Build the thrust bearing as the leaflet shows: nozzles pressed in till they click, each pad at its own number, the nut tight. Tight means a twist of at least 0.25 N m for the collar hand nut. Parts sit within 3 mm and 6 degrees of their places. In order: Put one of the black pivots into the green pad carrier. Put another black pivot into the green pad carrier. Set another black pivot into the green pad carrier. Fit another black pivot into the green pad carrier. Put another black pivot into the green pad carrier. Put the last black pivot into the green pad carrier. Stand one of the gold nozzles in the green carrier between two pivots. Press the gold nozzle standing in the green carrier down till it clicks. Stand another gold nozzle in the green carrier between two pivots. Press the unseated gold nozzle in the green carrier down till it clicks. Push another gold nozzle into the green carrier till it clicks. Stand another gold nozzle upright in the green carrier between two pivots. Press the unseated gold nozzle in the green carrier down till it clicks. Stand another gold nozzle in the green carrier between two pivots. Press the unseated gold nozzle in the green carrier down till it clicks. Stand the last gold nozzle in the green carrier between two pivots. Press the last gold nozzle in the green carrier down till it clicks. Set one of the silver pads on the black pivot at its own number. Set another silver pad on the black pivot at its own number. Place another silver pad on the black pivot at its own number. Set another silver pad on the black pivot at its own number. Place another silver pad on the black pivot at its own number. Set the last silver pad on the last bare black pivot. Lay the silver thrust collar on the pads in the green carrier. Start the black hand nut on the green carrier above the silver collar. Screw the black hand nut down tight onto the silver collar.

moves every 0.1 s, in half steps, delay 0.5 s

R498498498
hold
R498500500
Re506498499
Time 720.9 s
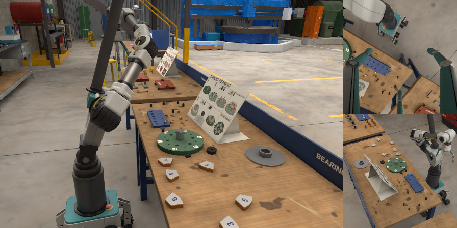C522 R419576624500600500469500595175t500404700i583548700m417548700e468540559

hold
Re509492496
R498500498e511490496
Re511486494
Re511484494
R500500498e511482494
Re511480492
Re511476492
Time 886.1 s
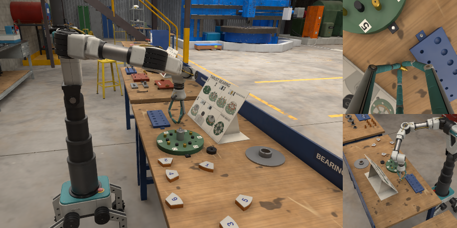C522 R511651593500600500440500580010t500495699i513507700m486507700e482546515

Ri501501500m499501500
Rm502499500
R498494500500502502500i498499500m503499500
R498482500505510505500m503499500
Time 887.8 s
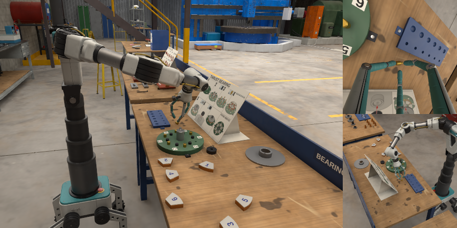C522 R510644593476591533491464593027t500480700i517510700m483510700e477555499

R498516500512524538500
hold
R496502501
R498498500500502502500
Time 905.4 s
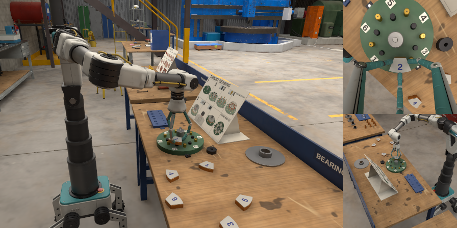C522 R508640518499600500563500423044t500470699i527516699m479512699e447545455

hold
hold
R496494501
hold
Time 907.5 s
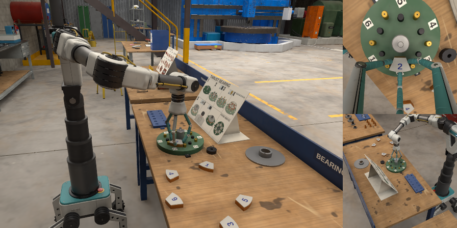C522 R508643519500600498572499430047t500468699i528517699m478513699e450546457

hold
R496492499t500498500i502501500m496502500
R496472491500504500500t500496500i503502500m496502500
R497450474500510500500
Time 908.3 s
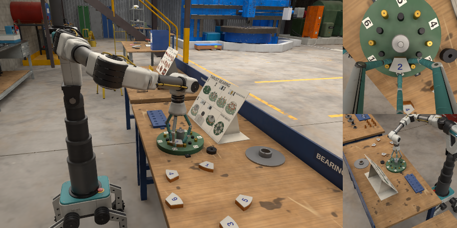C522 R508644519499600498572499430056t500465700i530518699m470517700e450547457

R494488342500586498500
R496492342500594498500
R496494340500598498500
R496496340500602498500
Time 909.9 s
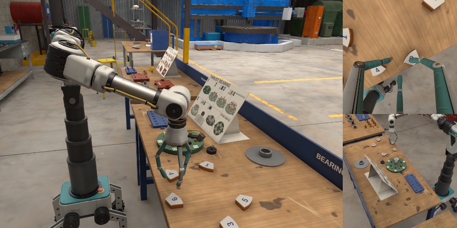C522 R507637435499600501427500432062t500463700i532519699m468519699e422535439

hold
hold
hold
hold
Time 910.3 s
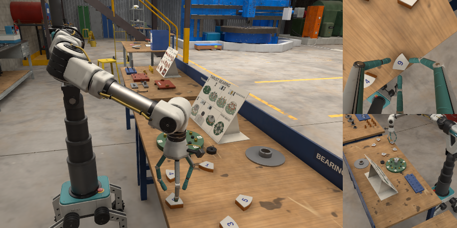C522 R507643426500600500418500443062t500463700i532519699m468519699e423537440

R499496504
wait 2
R495514503
R492530502500502500500
R490544500
R492544502t500503500i498498500m502499500
R495532503t500505500i496497500m504498500
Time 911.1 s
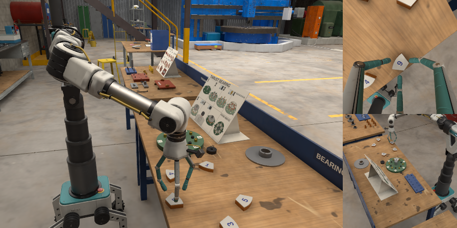C522 R507643426500600500418500443062t500463700i532519699m468519699e423537440

R496516503t500505500
Rt500505500i496498500m504498500
Rt500505500i496498500m504497500
Rt500505500i496498500m504497500
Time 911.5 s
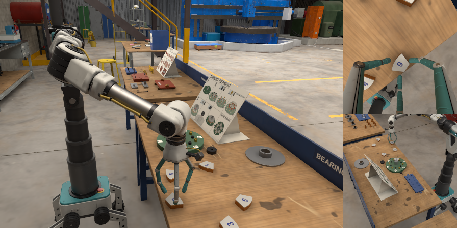C522 R507646426500600500418500443062t500463700i532519699m468519699e424538440

Rt500505500i500501500m504497500
Rt500505500i500501500m500501500
Rt500503499i496498499m504498499
Rt500507498i487492497m511494497
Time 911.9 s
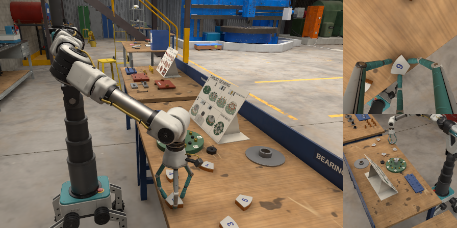C522 R506651426500600500417500444052t500468700i529516699m471517700e425539441

Rt500513496i480488494m519488494
Rt500515496i479488494m521488494
hold
R496492503t500514496
R496466509500496500500i479489494
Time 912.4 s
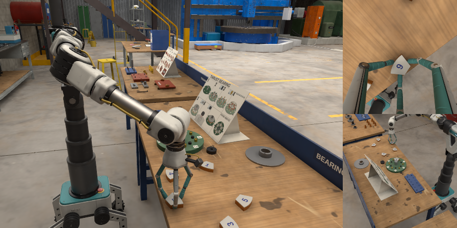C522 R506651426500600500417500444045t500474699i527515699m474515700e425539441

R497434517500490500500m520489494
R496394531500480500500
R494368550500468500500
R493374583500458500500
R491398616500450500500
R491436645500444500500
R492464661500440500500
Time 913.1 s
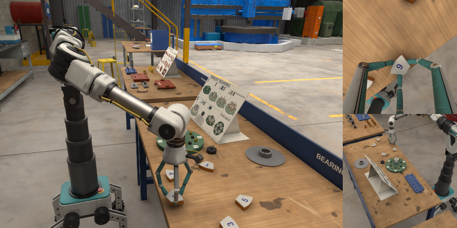C522 R506646427500600500419500441044t500475699i526515699m474514699e424538440

R491482667500436502500
R490492671500432502500
R488494672500430502500m521490494
R489496674502428500500
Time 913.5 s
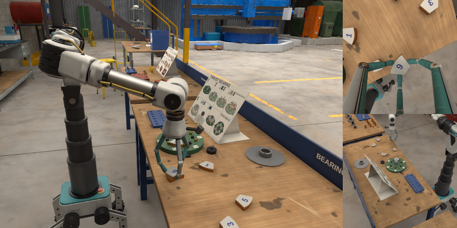C522 R506629440500600500434500425044t500475699i526515699m474515699e418532438

R488494672502428500500
R488494672502426500500e568524531
R489494674502428502500e577520539
R491494673500428500500e583522548
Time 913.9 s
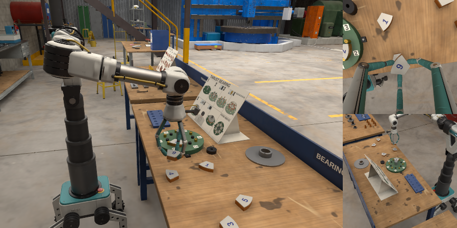C522 R505626465500600499464499407044t500475699i526515699m474515699e421533439

R490494671500430500500e589524557
R490494671500432500500e593526567
R488496672502438500500
R490500669502442500500i478490494
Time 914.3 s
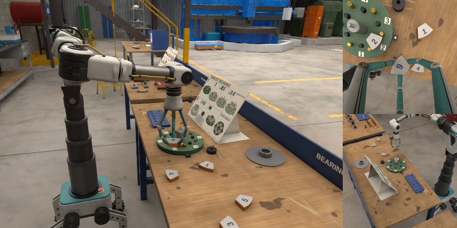C522 R504626492500600500502500400044t500475699i527515699m475515699e429537443

R489522657502448500500
R489548637500452500500
R491568596500462500500
R495574554500472500500
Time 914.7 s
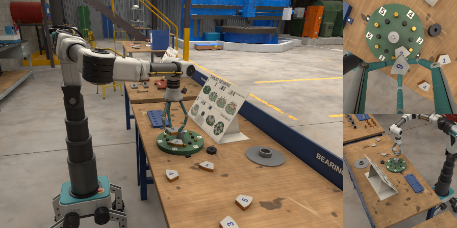C522 R503626519500600500539500408044t500475699i527515699m475515699e443541451

R495554524
hold
R496508503
hold
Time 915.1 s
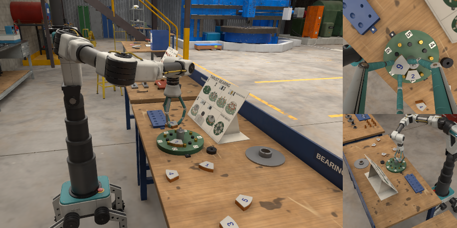C522 R502631543500600500564500423044t500475699i526516699m475515699e458546464

hold
hold
hold
hold
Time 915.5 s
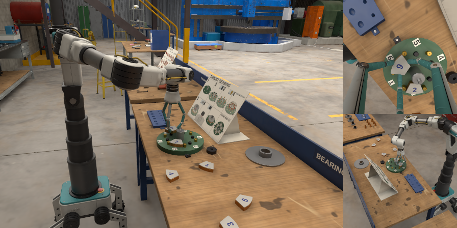C522 R502640547499600500571500429044t500475699i526516699m474515700e462551470

Rt500513497m522490494
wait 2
R494504499500498498500
R490514500t500509497i484492495m517492495
R490522500t500503499i494497499m506497499
R494524499t500499500i501500500m499500500
R496516501t500499500i501501500m499501500
Rt500498500i501501500m499501500
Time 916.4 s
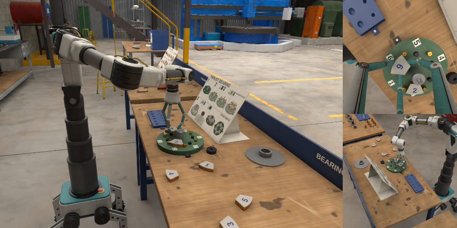C522 R502640547499600500571500429044t500476699i526516699m475515700e461551470

Rt500498500i502501500m498501500
Rt500498500i502501500m498501500
Rm499501500
Rt500497500i499500500m501500500
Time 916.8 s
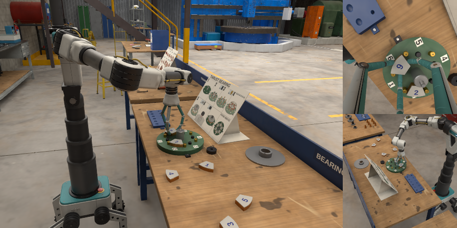C522 R501643547500600500571500430046t500475699i527516700m474516700e461552470

Rt500497501i498499500m501499500
Ri498498500
R498492500t500496501i501500500m498500500
R497470496500508500500t500494500i504501500m496502500
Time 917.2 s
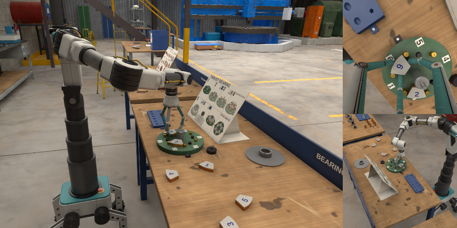C522 R501644547500600500571500430051t500472699i530518700m471517700e461552470

R499440486500520500500
R501408463500548500500
R502392438500576500500
R502406410500600500500e446450434
R500432390500612500500e435456430
R500460382500618500500
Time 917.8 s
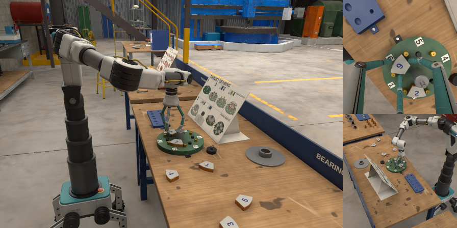C522 R501643546500600500570500429058t500464700i531518700m470518700e461552469

R502478381500622500500
R503490383500622500500
R503494385500622500500
R502496389500622500500
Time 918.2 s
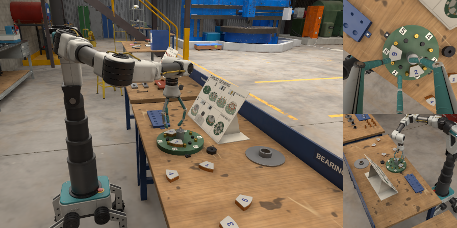C522 R501628537500600500537500407061t500463700i532518700m468518700e456546463

R502496391500622500500
R502498391498622500500
R504498391498622500500
R502498389498622500500
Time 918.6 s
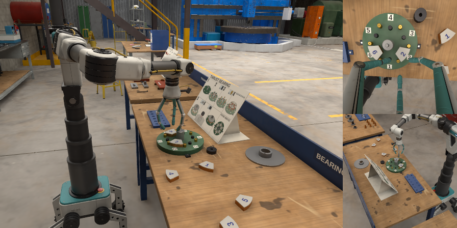C522 R502625518500600500473500404061t500463700i532518700m468518700e445541452

R503500387500624500500
R503510383500624500500
R502524381500622500500
R501552385500620500500
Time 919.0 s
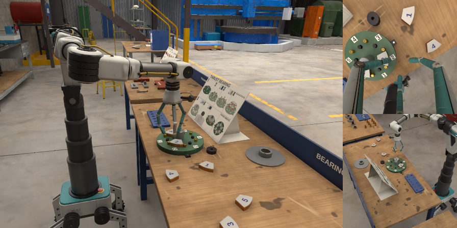C522 R503625500500600500419500441061t500463700i532518700m468518700e435539446

R501574394498614500500
R501586416498594500500
R500580441498570498500
R499556465498542498500
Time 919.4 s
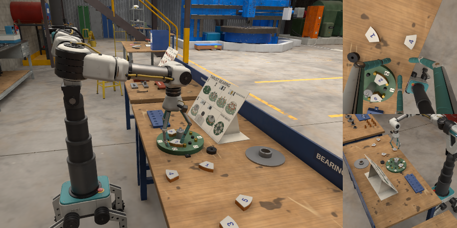C522 R503626482500600500400500503061t500463700i532518700m468518700e427536441

R497530484500522498500
hold
hold
hold
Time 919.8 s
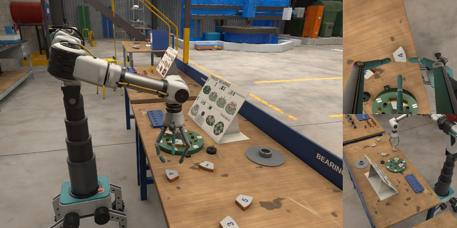C522 R504637466499600500419499558061t500463700i532518700m468518700e423536440

hold
R492512502
R490528502
R490542502
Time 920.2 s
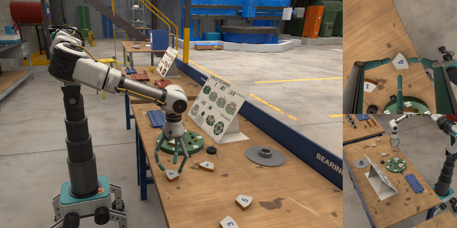C522 R504643463500600500427500569061t500463700i532518700m468518700e424537440

R492544502t500503500i497499500m503498500
R496532501t500506500i495498500m505497500
hold
Rt500506500i495497500m505497500
R496500503500502500500t500501500i495497500m505497500
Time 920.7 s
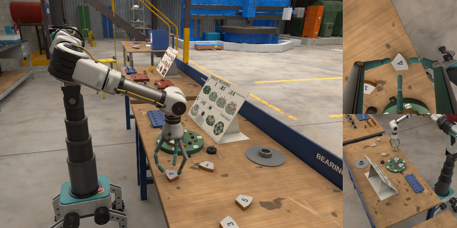C522 R503645463500600500427500569061t500463700i532518700m468518700e424537440

R496498503i495497500m501499500
R496498503500500500500i495497500
Ri495497500m500500499
Ri499499499
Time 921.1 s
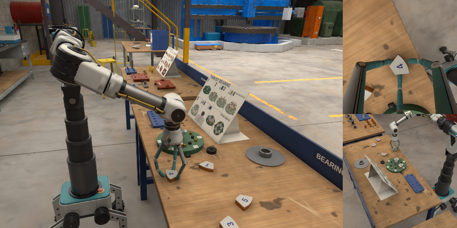C522 R503651463500600500427500569052t500468700i528516700m473516700e425538441

Rt500507498i493496498m509495498
Rt500513497i486492496m517490496
Rt500518495i480489493m522487493
hold
R498492502500498500500m520488494
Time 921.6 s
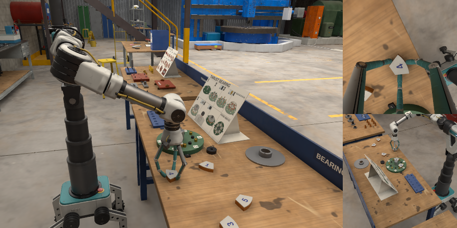C522 R503651463500600500428500569047t500467700i522513700m473515700e426538441

R500468508500490500500i482488494m520487494
R503438516500474500500
R509404533500446498500
R513382552500420500500
R522394575500398500500
R528418594500388500500
R532450606500382500500
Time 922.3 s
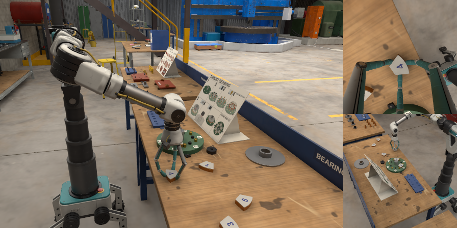C522 R503650463500600500427499568043t500470699i521513699m475515700e425538441

R533474610500380500500e566518531
R532486608500380500500
R532492606500380498500
R531492602500380498500
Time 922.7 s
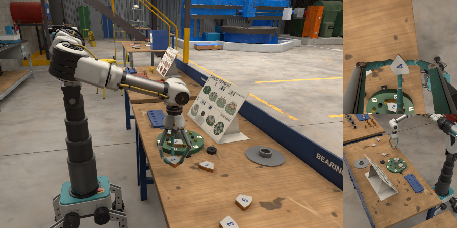C522 R505636470500600500408500538043t500470699i521513699m475515700e425536441

R531494602502378498500
R531494602502378500500t500515496i481488493m520486493
R531494602500378500500
R530494604500380500500
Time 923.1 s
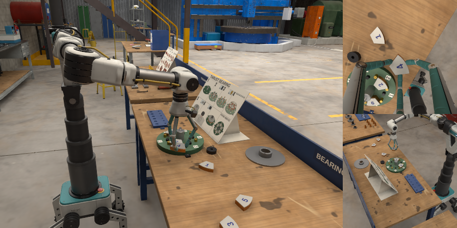C522 R511630486499600500403500475043t500470699i521513699m475515700e434539445

R532494608500380498500e568514562
R533494612502380498500e569512568
R534496617502380498500e568510572
R535510621500382498500
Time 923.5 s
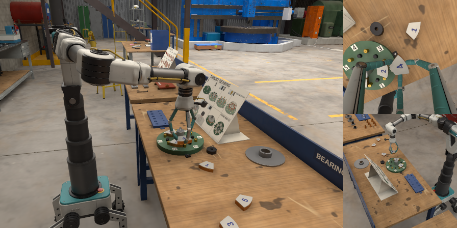C522 R516630502500600500438500421043t500469699i521513699m475515699e444542452

R535524619500388498500
R528546594500406498500
R517556562500428500500
R506544529500456500500
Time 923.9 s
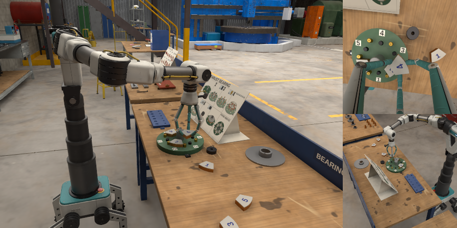C522 R522630518500600500498500400044t500469699i521513699m475515699e455545461

R500524512
hold
R496498503
hold
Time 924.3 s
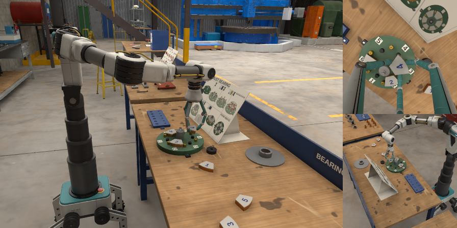C522 R528634536500600500556500417044t500469699i521513699m475515699e465548474

Rt500515497m519486494
R496496501
R496504501
R496514499t500512497i486492495m515489495
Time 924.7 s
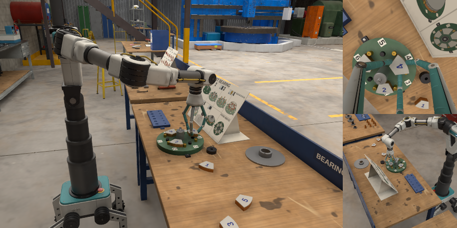C522 R529640540500600500571500429044t500469699i521513699m475515699e467550478

R498522498t500504499i495497499m505497499
R498524500t500499500i501500500m500501500
R498516500t500499500i501501500m499501500
Rt500498500i502501500m499501500
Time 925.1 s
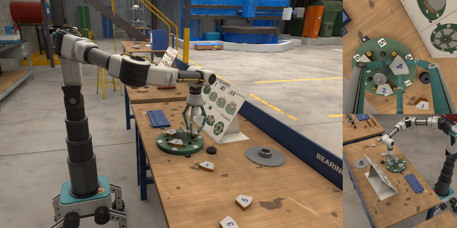C522 R529640540500600500571500429044t500469699i521513699m475514699e467550477

Rt500498500i502501500m498501500
hold
Ri502501500
Rt500501500i505503500
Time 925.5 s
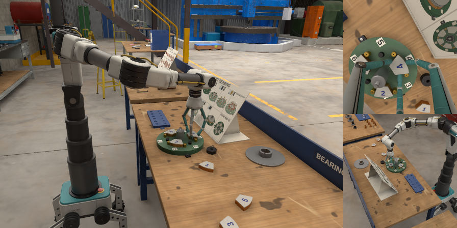C522 R529644539500600500571500429047t500468699i522513700m473516700e467552478

hold
hold
R496470501i501500500
R496446501
R498424502
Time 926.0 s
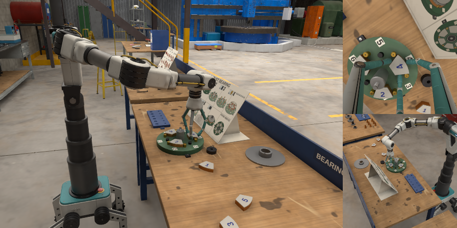C522 R529645539500600500571500429051t500465699i524515699m471517700e467552478

R498424500
R498444502
hold
R496486501
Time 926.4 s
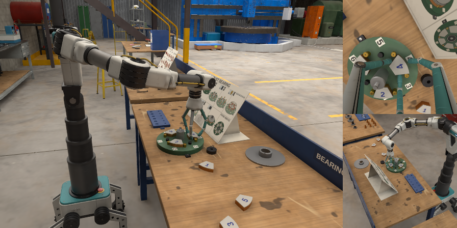C522 R529644539500600500571500429054t500466699i529517700m471517700e467552478

hold
hold
hold
B500499500
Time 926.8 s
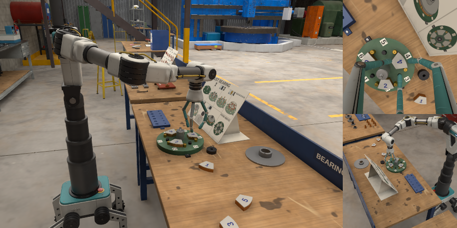C522 R529633539500600500571500429054t500466699i529517700m471517700e467548476

B501495500
B504488500
B507480500
B510471500
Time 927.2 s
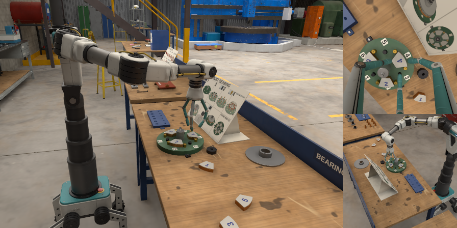C522 R529632539500600500571500429054t500466699i529517700m471517700e467548476

B512463500
B515456500
B517450500
B519446500
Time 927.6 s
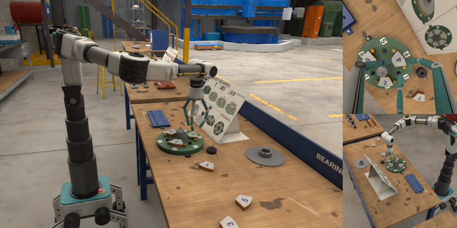C522 R530631538500600500571500429054t500466699i529517700m471517700e468548474

B520442500
B521438500
B522435500
B522435500
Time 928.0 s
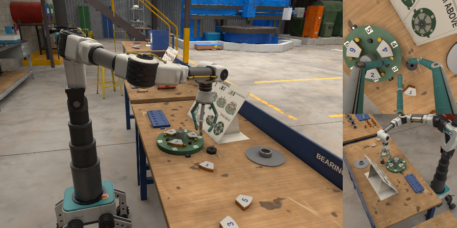C522 R541632523500600500571500429054t500466699i529517700m471517700e477548462

B522435500
B522436500
B521438500
R497496505 B520441500
